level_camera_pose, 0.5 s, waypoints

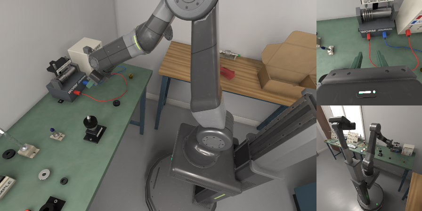R -265 504 545, -58 80 16, 26 0 96, 42. Base. Camera 662, 8 76 64, 99 -10 0
R434626386442580516526500596042 B500500500

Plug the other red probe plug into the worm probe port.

done
